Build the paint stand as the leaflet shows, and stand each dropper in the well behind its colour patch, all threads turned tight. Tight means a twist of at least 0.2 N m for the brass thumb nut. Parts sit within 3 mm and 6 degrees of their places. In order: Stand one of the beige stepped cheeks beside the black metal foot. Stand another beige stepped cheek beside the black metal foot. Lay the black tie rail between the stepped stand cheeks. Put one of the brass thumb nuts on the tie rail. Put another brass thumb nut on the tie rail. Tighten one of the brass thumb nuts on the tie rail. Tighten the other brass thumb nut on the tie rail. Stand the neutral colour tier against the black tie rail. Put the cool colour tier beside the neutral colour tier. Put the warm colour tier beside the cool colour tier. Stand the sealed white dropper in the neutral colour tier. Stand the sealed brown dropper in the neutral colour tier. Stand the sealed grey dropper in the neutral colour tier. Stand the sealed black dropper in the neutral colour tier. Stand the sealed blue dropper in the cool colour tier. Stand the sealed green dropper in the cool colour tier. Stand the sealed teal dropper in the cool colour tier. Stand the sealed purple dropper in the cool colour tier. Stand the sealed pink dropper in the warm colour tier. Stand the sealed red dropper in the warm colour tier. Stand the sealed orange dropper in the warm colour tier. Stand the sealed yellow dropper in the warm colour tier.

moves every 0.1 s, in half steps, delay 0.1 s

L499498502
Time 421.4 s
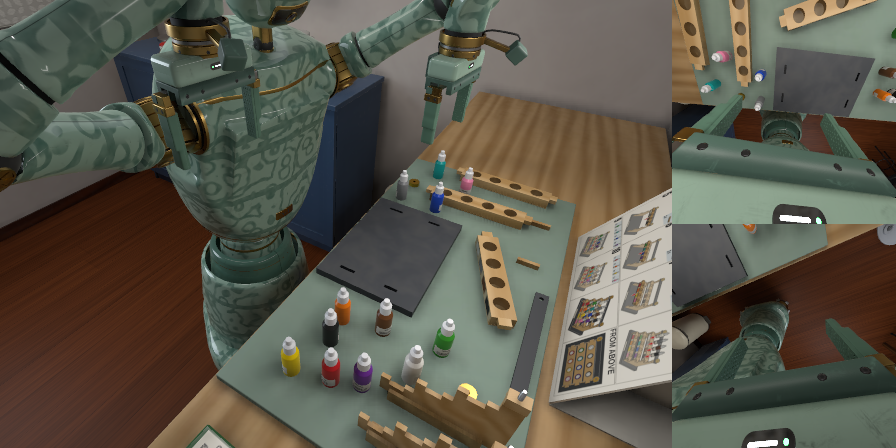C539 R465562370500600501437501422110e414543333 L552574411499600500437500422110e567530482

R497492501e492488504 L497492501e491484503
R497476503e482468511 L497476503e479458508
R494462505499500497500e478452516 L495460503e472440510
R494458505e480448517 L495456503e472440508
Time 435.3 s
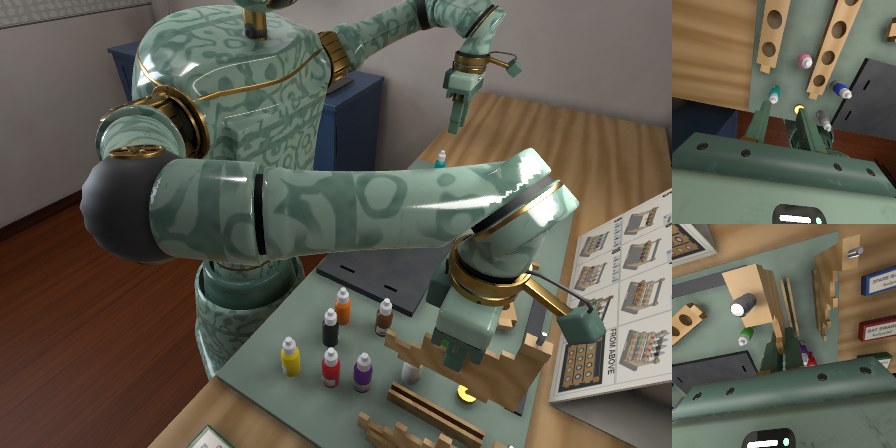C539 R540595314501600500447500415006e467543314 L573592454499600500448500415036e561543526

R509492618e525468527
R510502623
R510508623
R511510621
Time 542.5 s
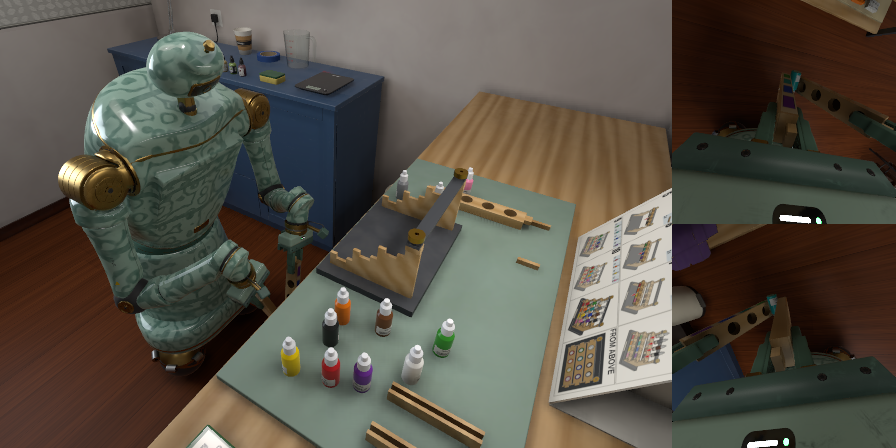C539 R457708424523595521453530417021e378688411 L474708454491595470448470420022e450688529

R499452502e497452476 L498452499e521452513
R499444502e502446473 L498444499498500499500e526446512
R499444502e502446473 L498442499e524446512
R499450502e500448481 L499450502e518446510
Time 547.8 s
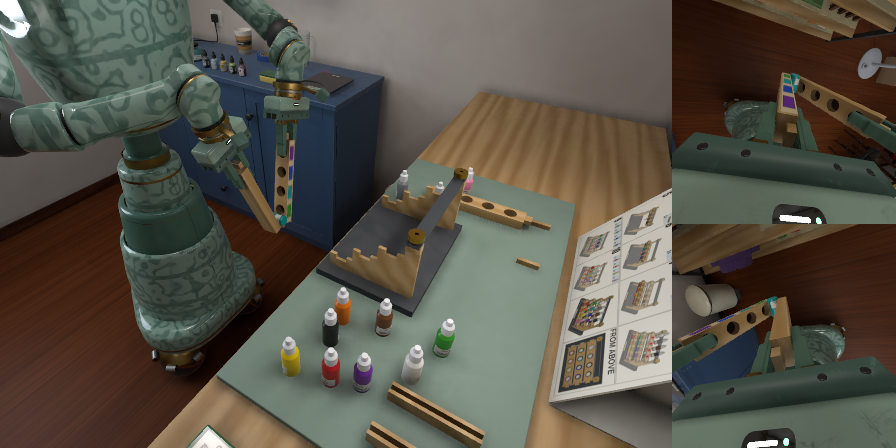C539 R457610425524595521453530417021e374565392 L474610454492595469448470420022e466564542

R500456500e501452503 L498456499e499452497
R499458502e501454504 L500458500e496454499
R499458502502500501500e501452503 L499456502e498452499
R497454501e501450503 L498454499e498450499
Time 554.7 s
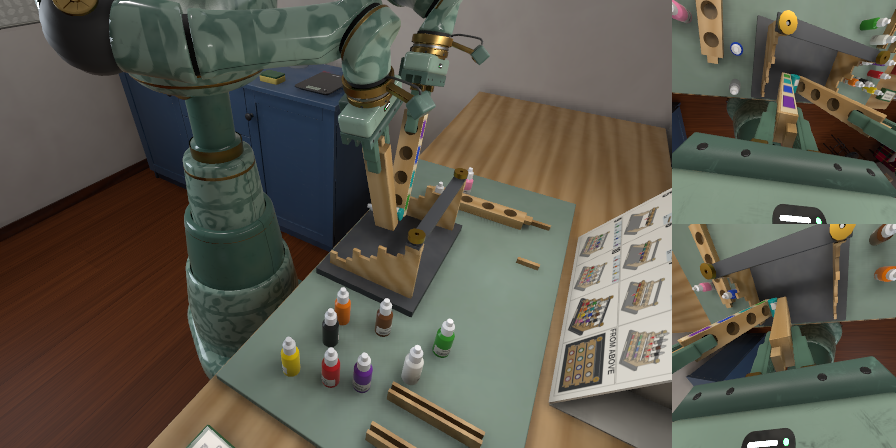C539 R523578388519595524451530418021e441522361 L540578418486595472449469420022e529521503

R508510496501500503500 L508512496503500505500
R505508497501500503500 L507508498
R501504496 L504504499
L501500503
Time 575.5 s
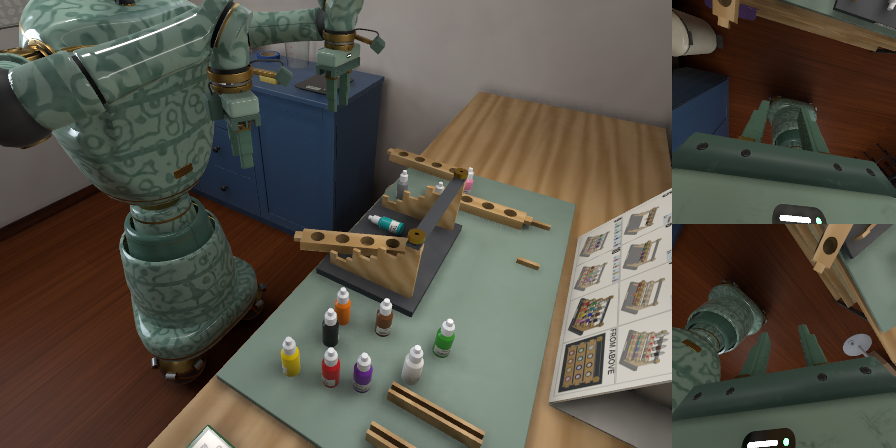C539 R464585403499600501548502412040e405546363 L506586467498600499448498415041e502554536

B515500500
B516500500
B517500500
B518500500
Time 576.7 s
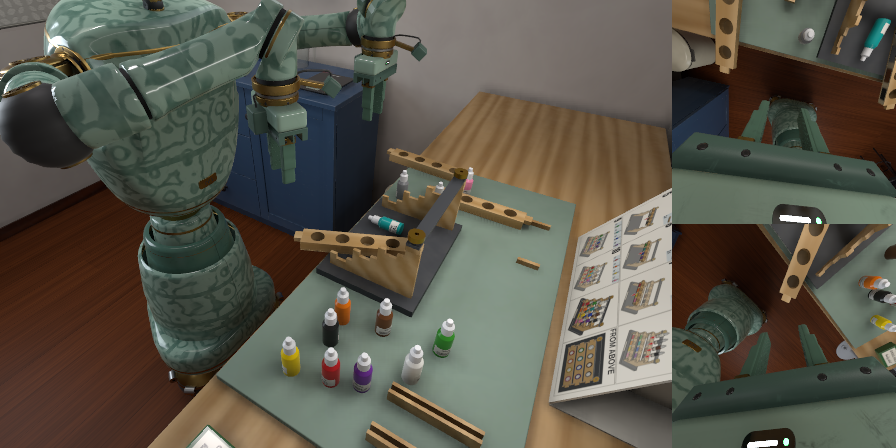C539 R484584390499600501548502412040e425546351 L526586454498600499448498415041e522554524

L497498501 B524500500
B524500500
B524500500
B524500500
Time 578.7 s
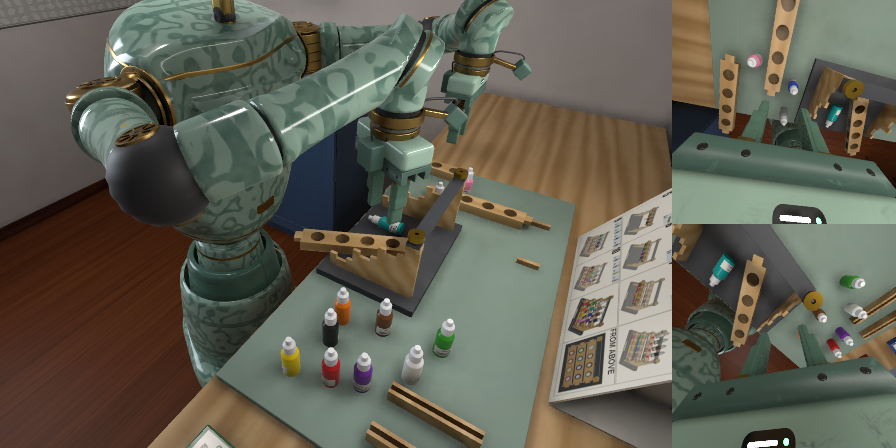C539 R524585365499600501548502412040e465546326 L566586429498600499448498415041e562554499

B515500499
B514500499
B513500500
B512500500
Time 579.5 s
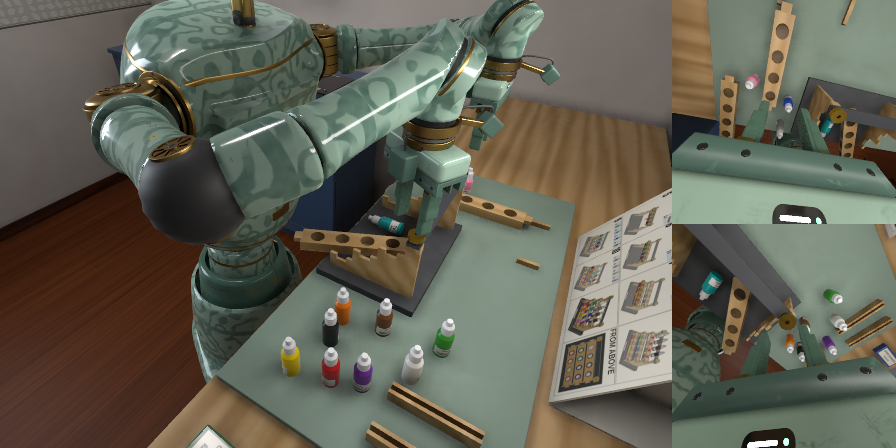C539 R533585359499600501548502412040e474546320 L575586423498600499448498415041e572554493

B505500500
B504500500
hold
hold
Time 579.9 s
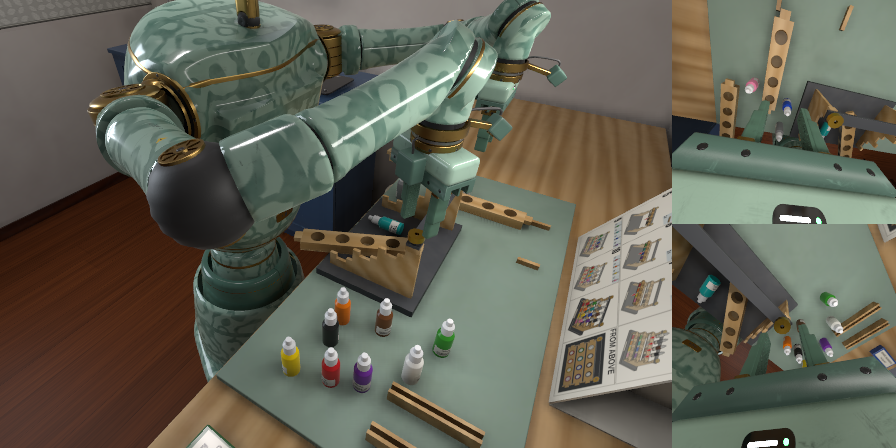C539 R535585358499600501548502412040e476546319 L577586422498600499448498415041e574554492

hold
R497500501500502500495 L476494490496500492495
R499504502500504500500 L452490481492500487500
R499506502500506500500 L424490468488500479500
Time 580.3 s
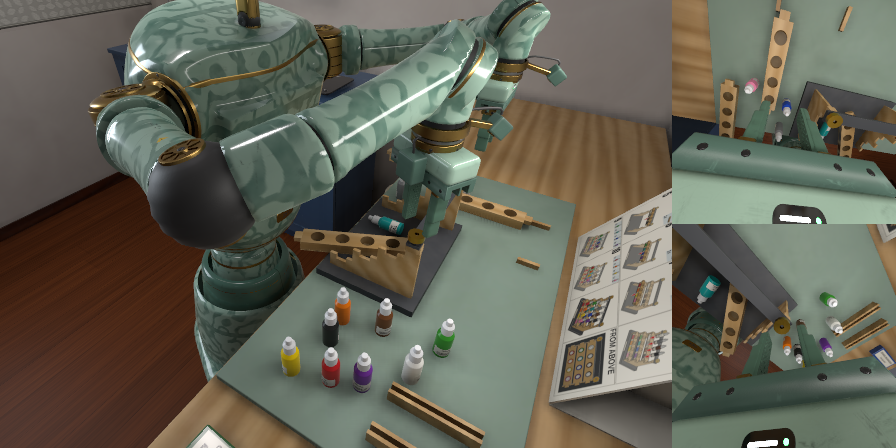C539 R535585358499600501547502412035e477546319 L576586421500600498448498415036e574554491

R499506504498508499500 L407494461485500474500
R499508504499508497500 L399496456484500472500e500484452
R499508504501508498500 L397496455482500471500e497476436
R499510502501510498500 L395496455482502471500e491462422
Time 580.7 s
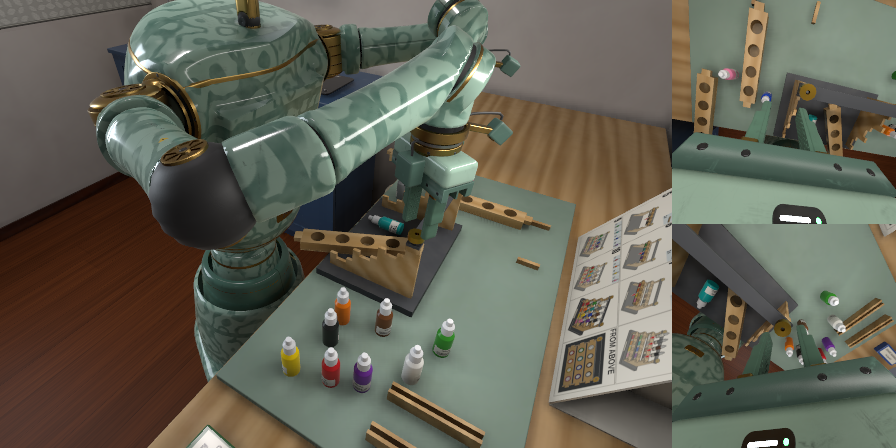C539 R536586359499600501543501410035e477546319 L558584414518598488447499415036e574551486

R499510502498512499500 L399500456482502471500e482450411
R499512502498512499500 L409518461484502476500e477462407
R499510502500510500500 L427542471487500481500e477488413
R499510502500510500500 L459568483
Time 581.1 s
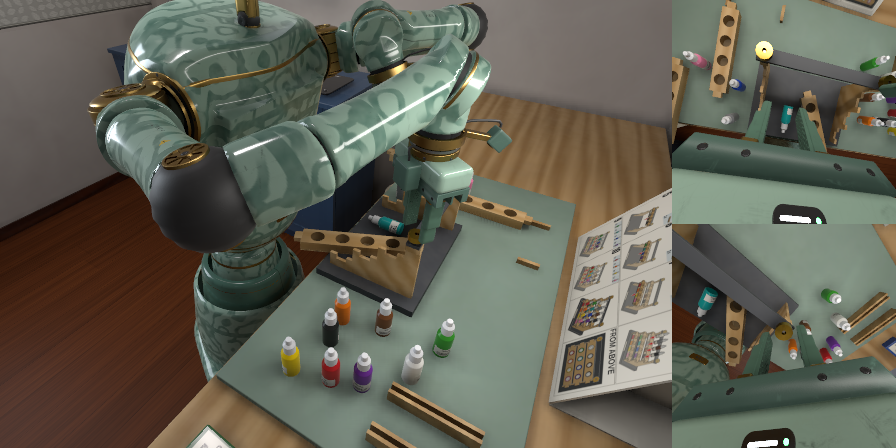C539 R536589359500600500536500407035e477547319 L537586405537590476447500415036e570542467

R499508502500510500500 L485584493
R499510502500510500500 L497582501e507574490
R500508500500508500500 L499568502500502500500
R500506500500506500500 L499548502
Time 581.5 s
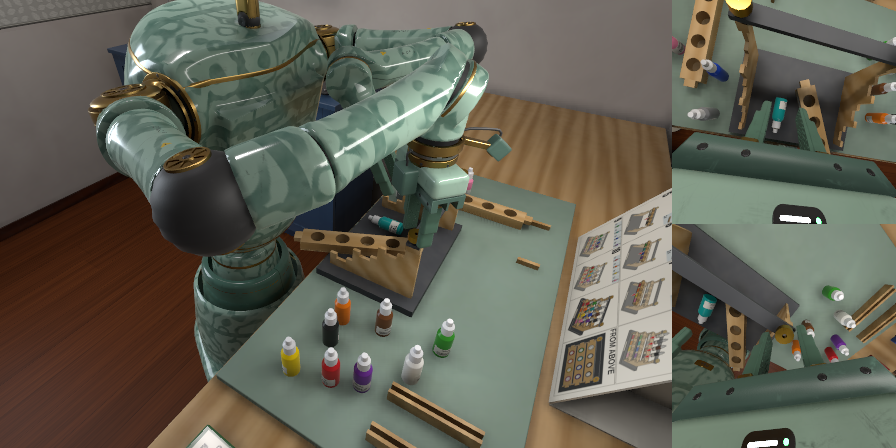C539 R536591359500600500529500404035e477548319 L532601403541587474447499415036e569551459

R499504502500504500500 L499532502
R499502502 L499516502
hold
hold
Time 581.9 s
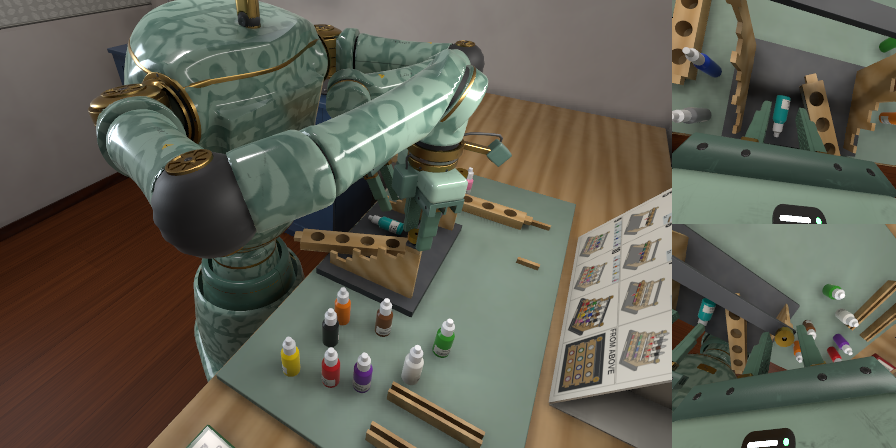C539 R536592359500600500526500403035e477548319 L532609403541587474446500416036e570558459

hold
hold
hold
L502498501
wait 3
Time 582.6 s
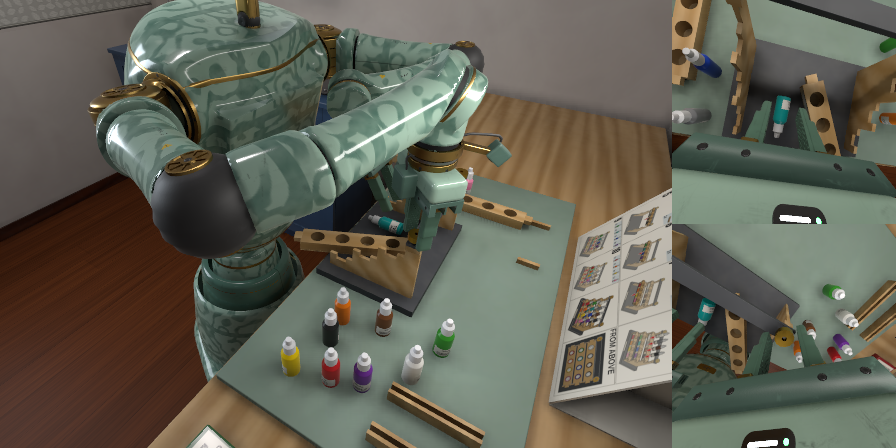C539 R536592359500600500526500403035e477548319 L532609403541587474446500416036e570558459

R498498499501502498483
hold
R499500502500500500500
R499500502
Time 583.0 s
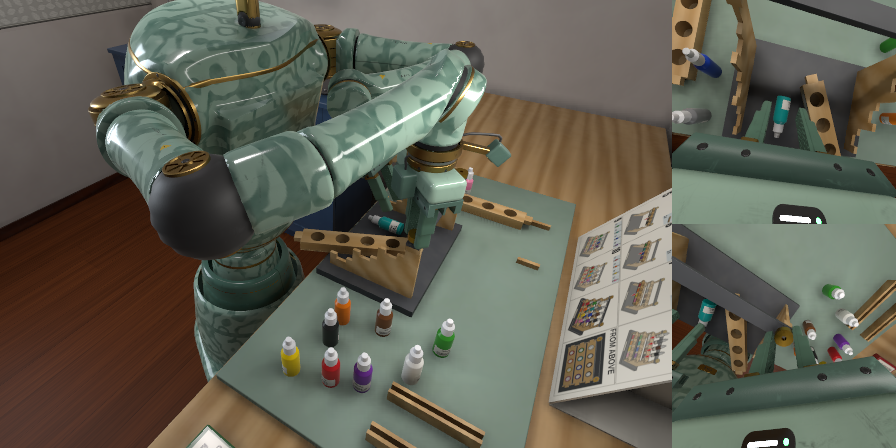C539 R536592359500600500525500403025e476548318 L532609403541587474446500416036e570558459

R499500502500504500500
R498500499500512500500 L500500500
R498500499500536500490
R498500499500570500500
R500500500500572500500
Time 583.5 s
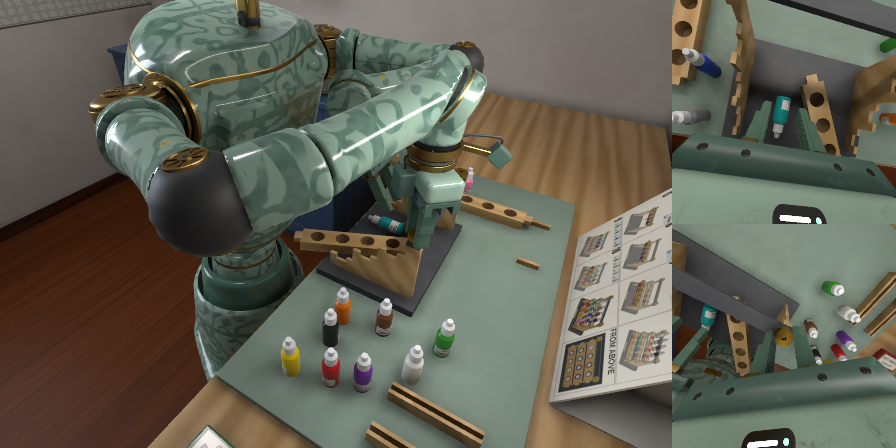C539 R536592359500600500513500401024e476547318 L533609403541587474446500416036e570558459

R500500500500542500500
hold
hold
hold
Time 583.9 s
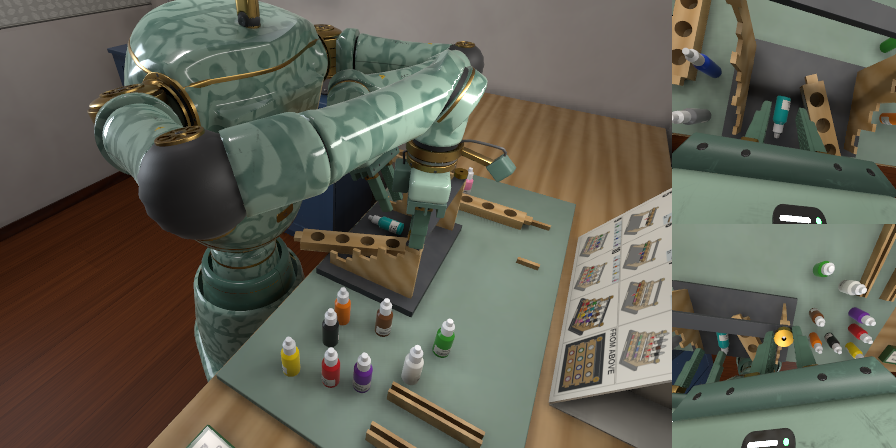C539 R536592359500600500481500402024e475543319 L533609403541587474446500416036e570558459

hold
R500500500500540500500
R498500499500574500500e495478503
R498500499500558500500
R498498499500524500500
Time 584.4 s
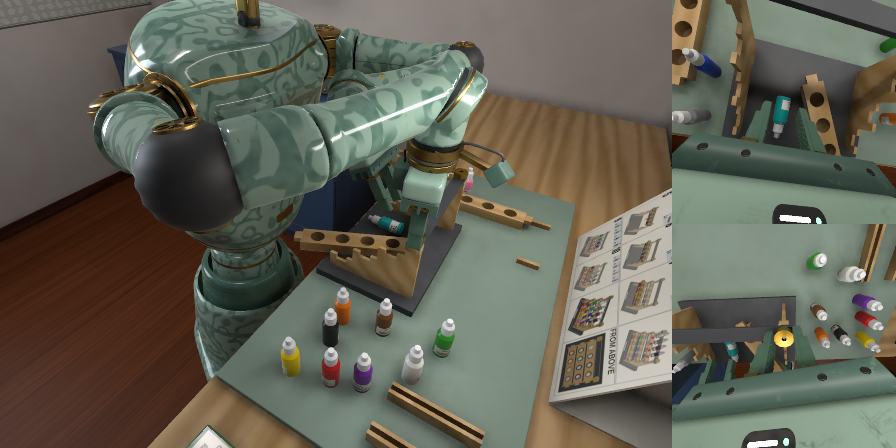C539 R536592359500600500457500410025e475541319 L533609403541587474446500416036e570558459

hold
hold
R500498500498538499500
R500498500498570499500
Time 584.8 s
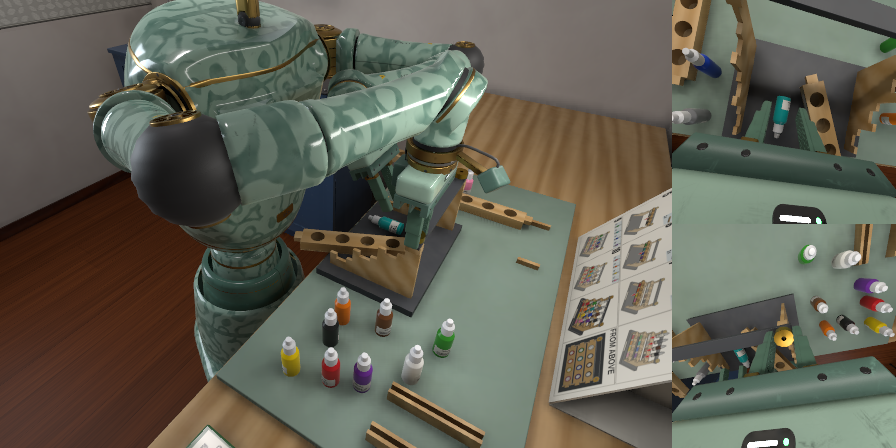C539 R536592359500600501447501415025e475540319 L533609403541587474446500416036e570558459

R498498499500556500500
hold
hold
hold
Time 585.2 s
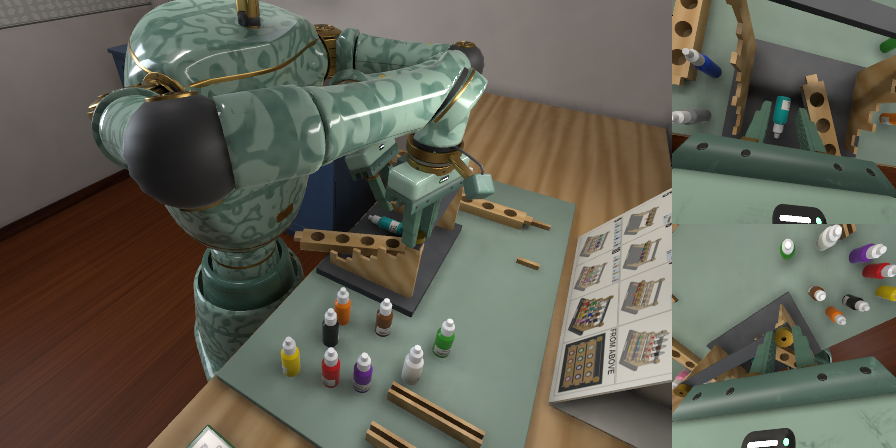C539 R536592359500600500423500437023e474536320 L533609403541587474446500416036e570558459

R498498499498542499500
R498498499498574499500
R498498499500560500490
R498498499500524500490
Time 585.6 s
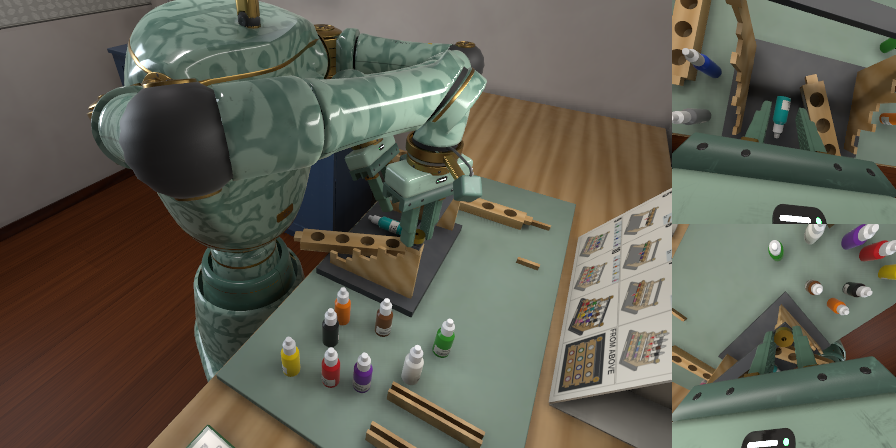C539 R536592359500600500409500458025e474533321 L533609403541587474446500416036e570558459

R498498499500506500490
hold
hold
hold
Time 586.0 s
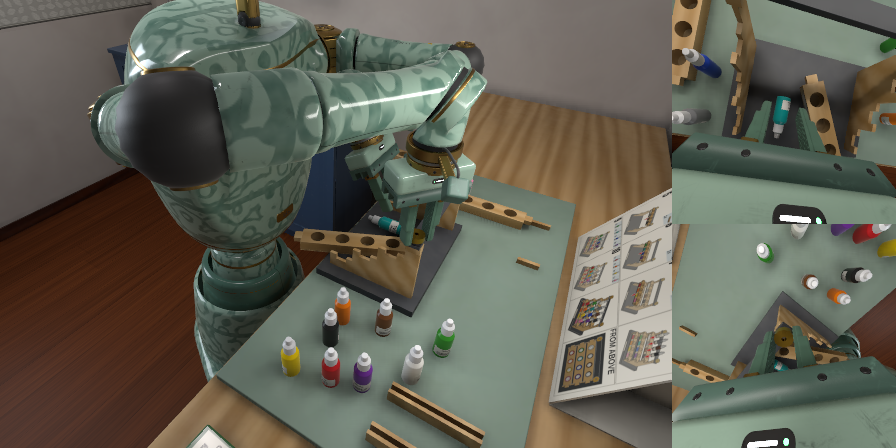C539 R536592359500600500405500468025e474532321 L533609403541587474446500416036e570558459

hold
R498498499500500500511
hold
hold
hold
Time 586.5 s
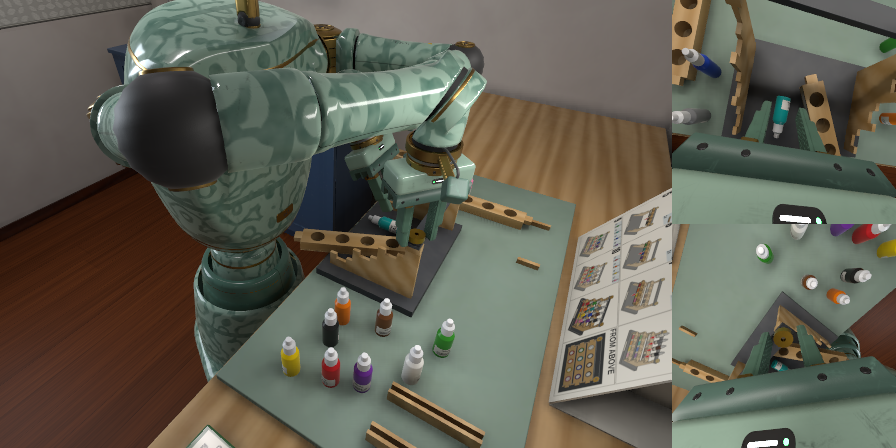C539 R536592359500600500405500468036e473532321 L532609403541587474446500416036e570558459

R497488501
R492466498498496499500
R475452486500484500500e471488487
R445458468500468500500
R422478455500454500500
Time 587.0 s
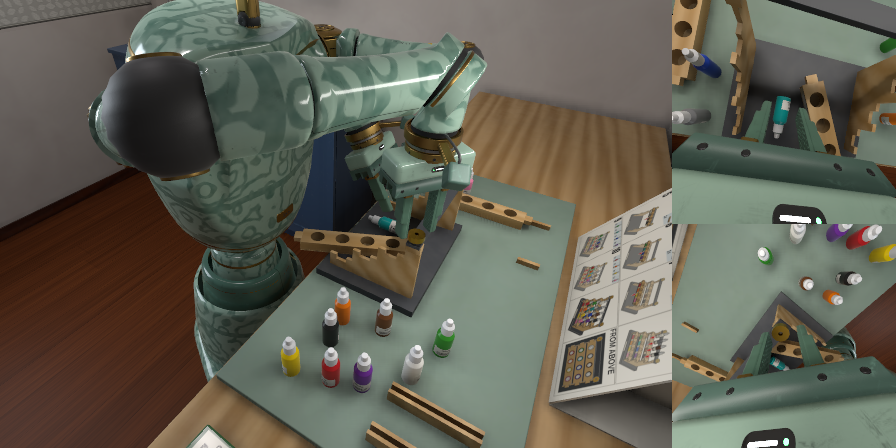C539 R534586358501600500407501464036e471530321 L533609403541587474446499416036e570558459

R411496449500446500500
R409508449499446502500
R407514448499444502500
R420524454501452503500
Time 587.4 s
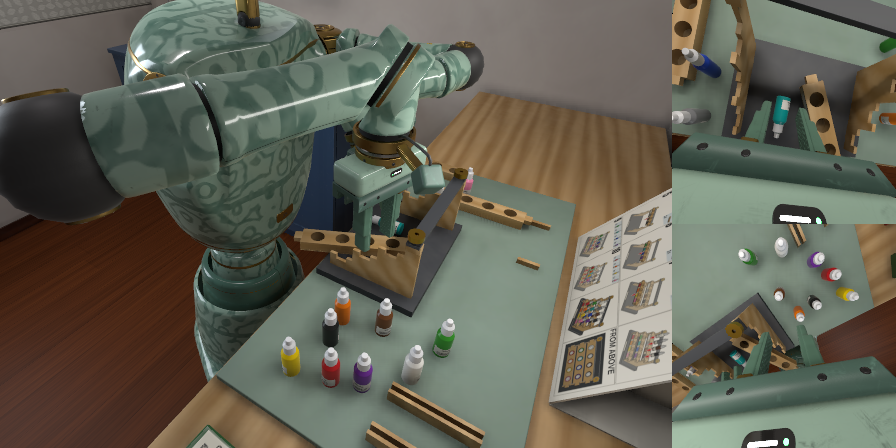C539 R517584348501600500425501433036e453534311 L532609403541587474446499416036e570558459

R439536466501464503500
R464534480499478502500
R483520493
hold
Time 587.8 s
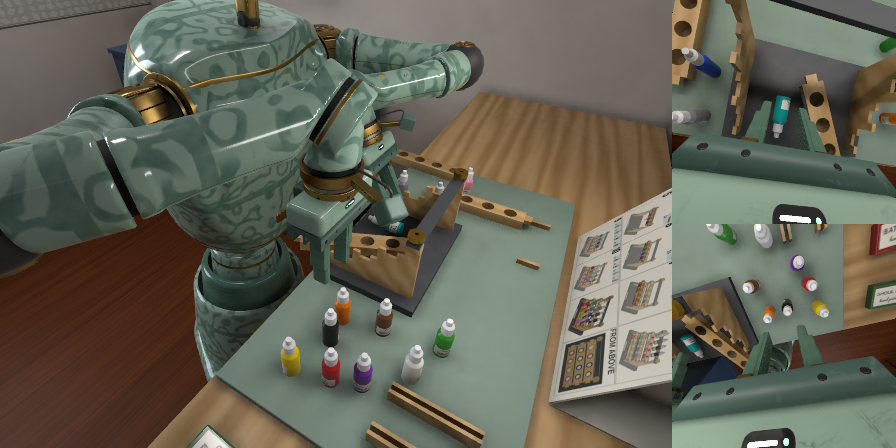C539 R504591340501600501446501416036e439542306 L532609403541587474446500416036e570558459

hold
hold
L495502503500498500500
L491506503501496498500
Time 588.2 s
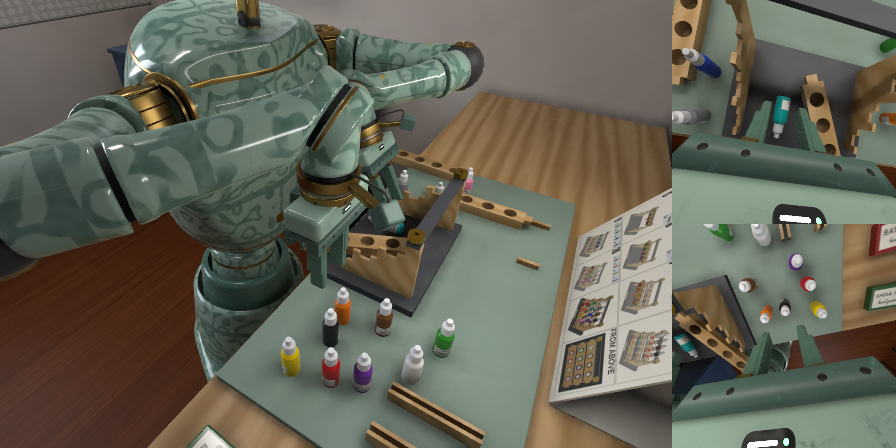C539 R503591340501600501447501416036e439543306 L532609403541587474446500416036e570558459

L492522504
L497536501e499538497
L499550502
L499550502
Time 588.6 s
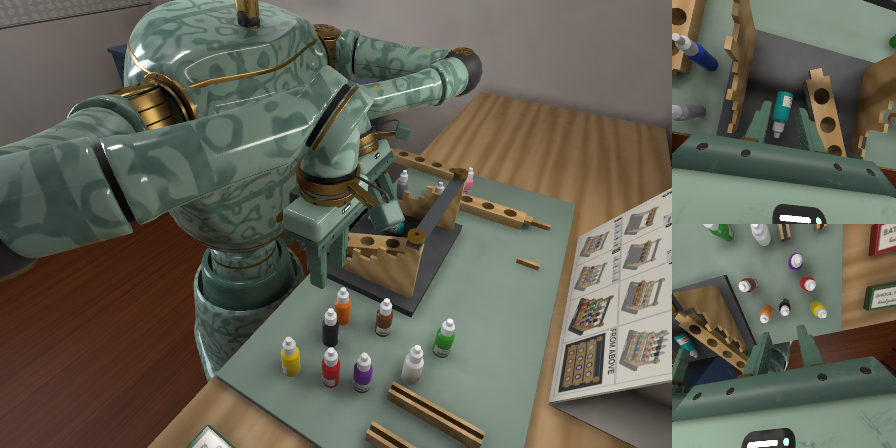C539 R503591340501600501446501416036e439543306 L531615403542587475448500415036e569561457

L497540501
L498524499
L500512500
hold
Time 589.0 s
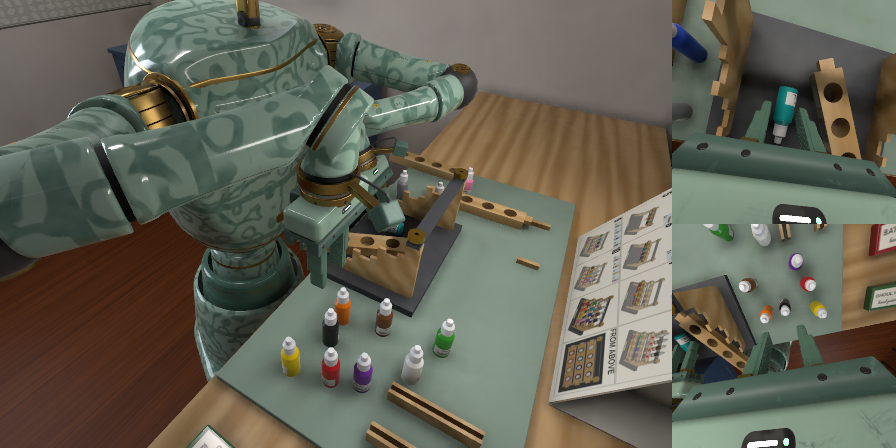C539 R503591340501600501446501416036e439543306 L531622403542587475448500415036e569569458

hold
hold
L498498499500500500485
hold
hold
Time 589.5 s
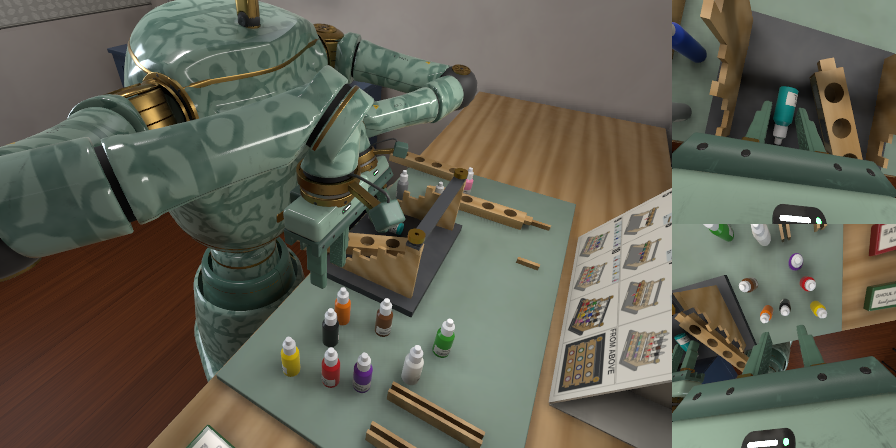C539 R503591340501600501446501416036e439543306 L531623403542587475448500415024e569569458

L499500502
L503490503499498502495
L508472502503494505500
L516452503507486513500e508460513
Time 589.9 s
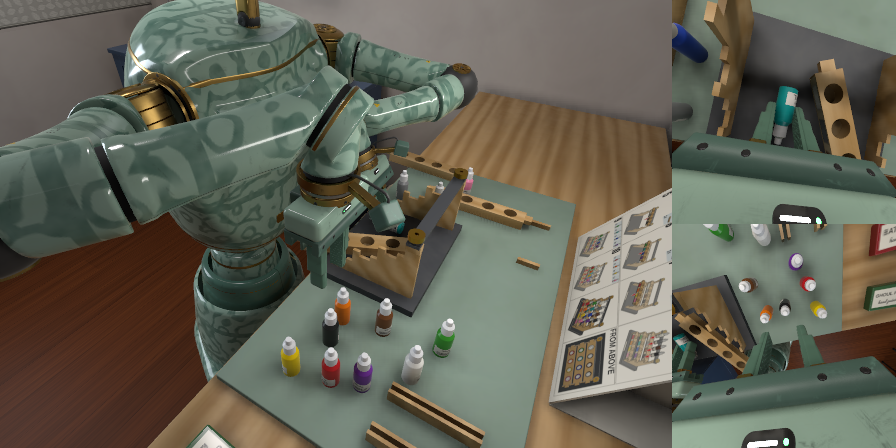C539 R503591340501600501446501416036e439543306 L532621403541588475449500414024e569569458

L526436504511478520500e511448524
L536422507511472524500e511436533
L540412506512470529500e508428536
L540408506511468531500e505432537
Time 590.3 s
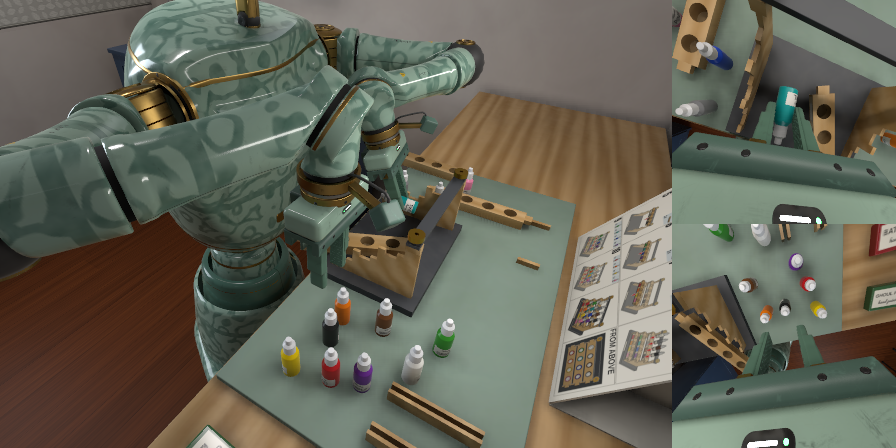C539 R503591340501600501446501416036e439543306 L538607404531594488464500407024e571558463

L539404504509466532500
L541404504506466533500e494424538
L541406504504466535500
L544418501503462539500
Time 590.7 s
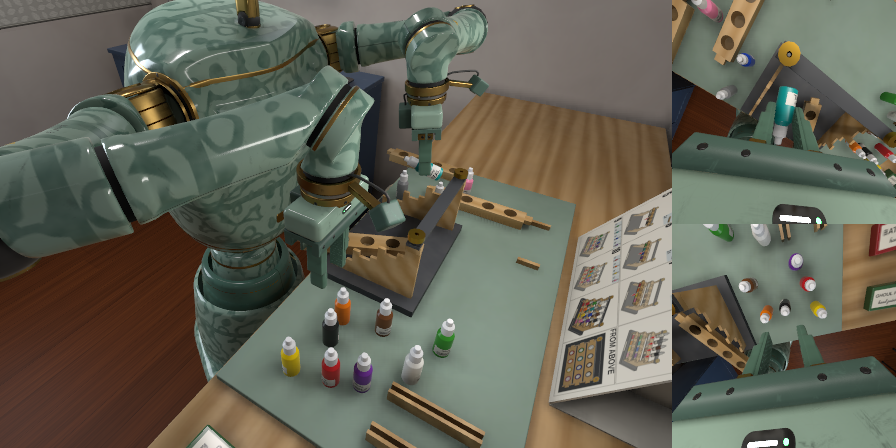C539 R503591340501600501446501416036e439543306 L545590405512599498484500401024e571543471

L551442499501456544500
L558466497496452547500
L562482496491450550500
L563498494486448550500
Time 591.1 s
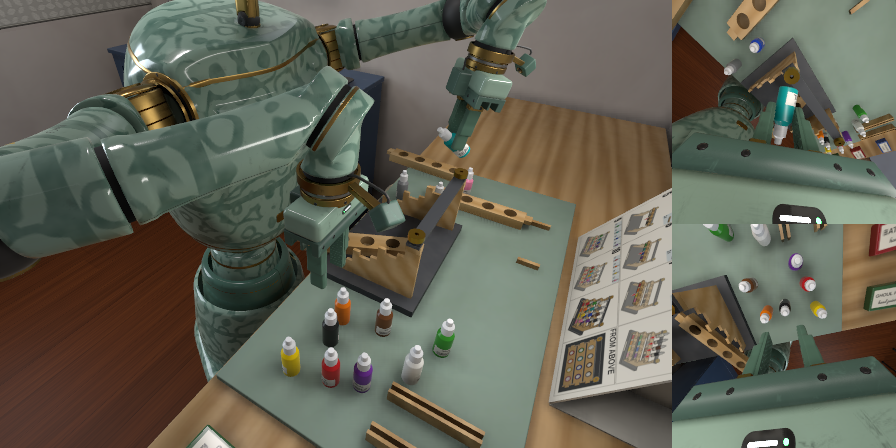C539 R503591340501600501446501416036e439543306 L556577404481598498515500401024e571538477

L563516492483450547500
L559538491479454540500e513580538
L555560492479456535500e511592539
L553576491478460531500
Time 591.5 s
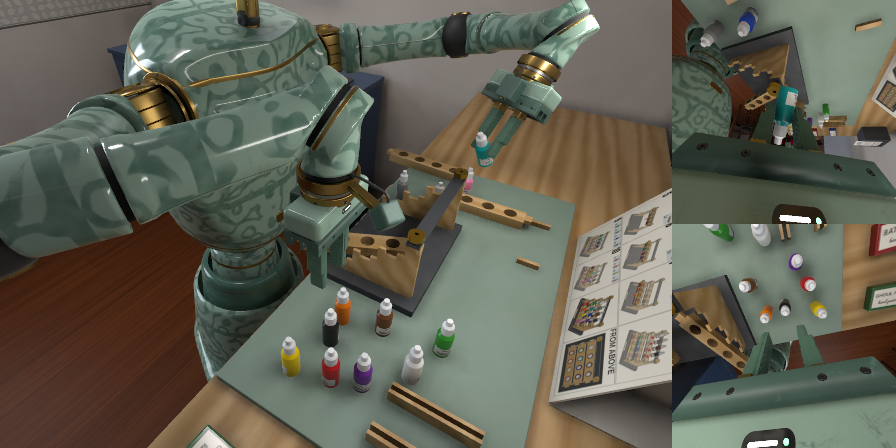C539 R503591340501600501446501416036e439542306 L571581402452583472552501415024e573549484

L551582491477462528500
L551584491475464526500
L551584491473464525500
L547578490473466521500
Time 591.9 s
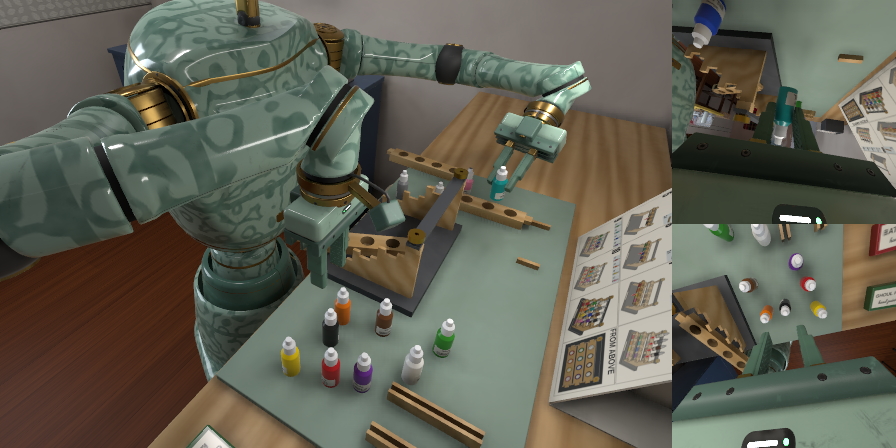C539 R503591340501600501446501416036e439542306 L582598400447566446573502432024e573567492

L540566492477470514500e485568521
L529548494484480510500e484560510
L516530497490488505500e489544501
L507516498495494503500
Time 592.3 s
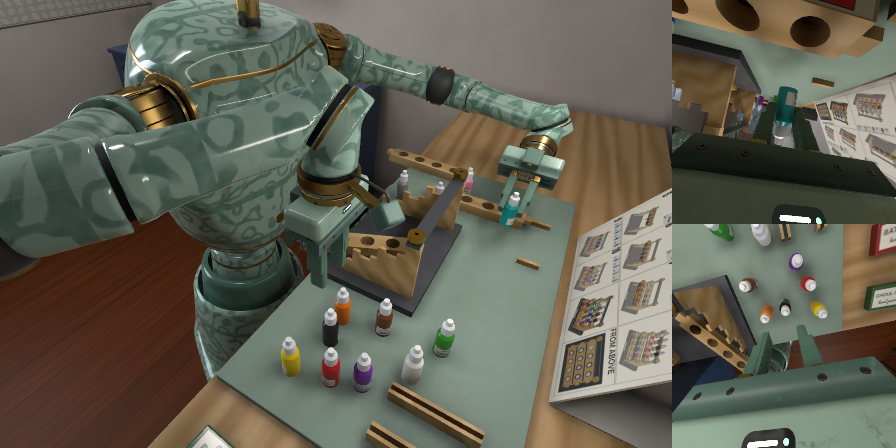C539 R503591340501600501446501416036e439543306 L590611399453551428584502446024e571581495

hold
L498502499
hold
hold
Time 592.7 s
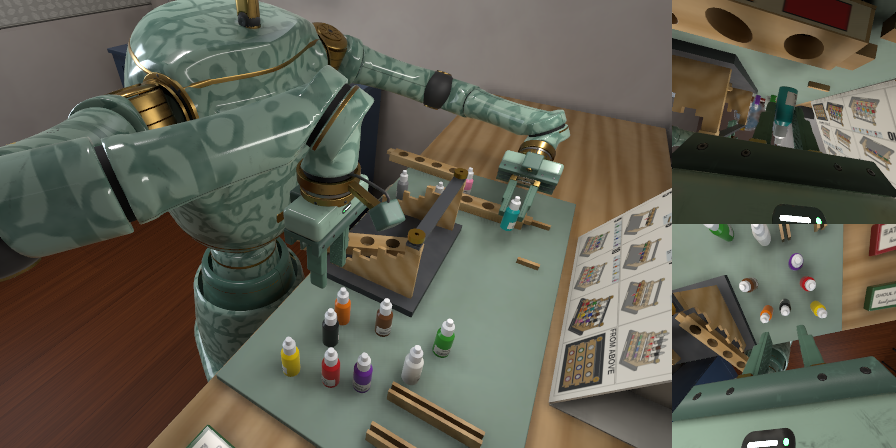C539 R503591340501600501446501416036e439543306 L590613398454550426585502448024e570584495

hold
hold
L497496501
hold
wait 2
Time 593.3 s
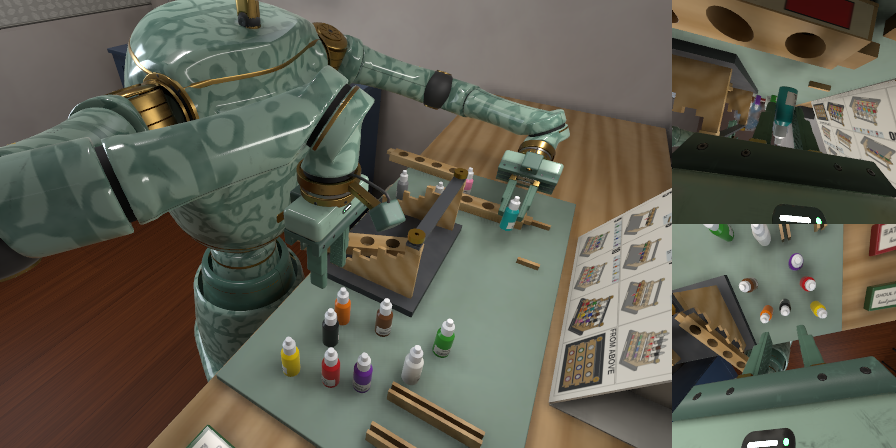C539 R503591340501600501446501416036e439543306 L590613399454550427585502448024e570584495

L499510502
L499522502
L499526502
L500522500
L498520499
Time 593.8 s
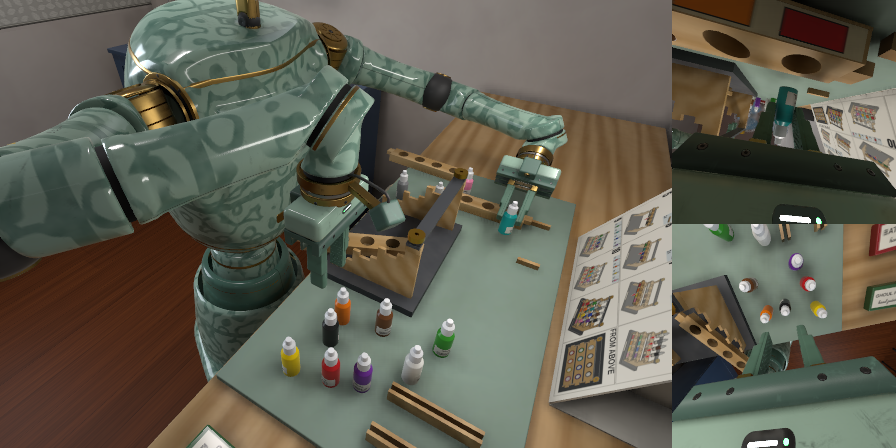C539 R503591340500600501446501416036e439543306 L590616399454550427585502448024e569585495

L498520499
L500518500
L500514500
hold
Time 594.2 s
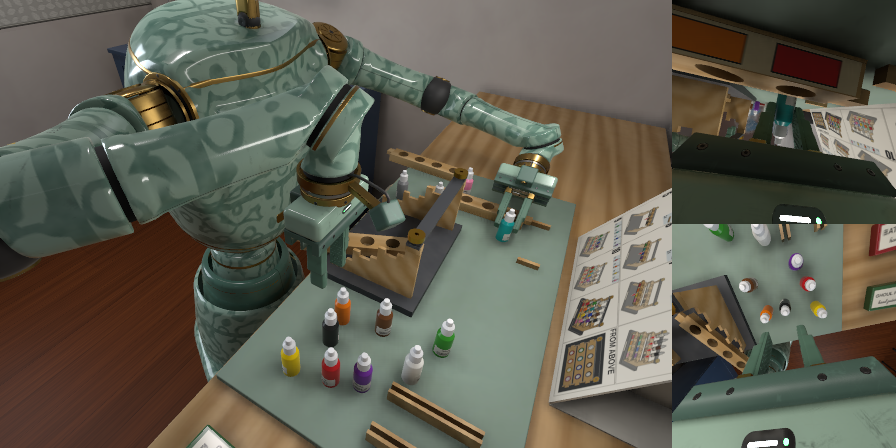C539 R503591340501600501446501416036e439543306 L590621399454550427585502448024e568587494

hold
hold
L499502502500500500512
hold
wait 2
